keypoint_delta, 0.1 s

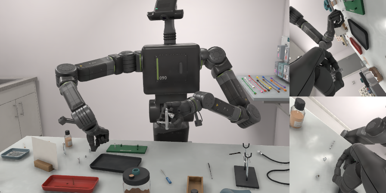R -225 484 1037, 2 100 6, 22 -6 97, 0, tips 18 39 106, 19 52 107, 7 44 69, -10 41 62, -21 40 56. L 63 350 930, -37 24 -90, 92 0 -38, 0, tips 18 -35 106, 19 -54 108, 7 -45 63, -10 -43 56, -22 -42 51. Base. Camera 502, -1 24 97, 100 4 0

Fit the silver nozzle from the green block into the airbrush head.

R501514499498500497500499505t500502499i500499500m500500500r500500500l500500500 L500500500t503480489i505521482m500500500r500501501l501500500
